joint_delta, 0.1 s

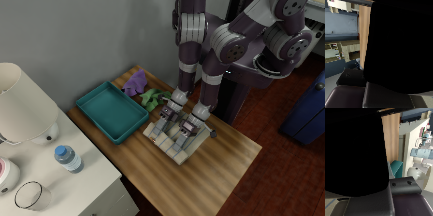R joints -40 39 79 68 -143 56 95, 409 -44 35, 77 0 -63, 63 0 77, 21. L joints -34 32 93 58 -147 55 92, 410 70 35, 78 0 -62, -62 1 -78, 21. Torso joints 809. Base. Camera 706 275 790, -43 -42 -80, -68 73 -2

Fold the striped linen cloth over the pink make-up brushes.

R499500500500500500500498 L500500500500500500501497 B500500500
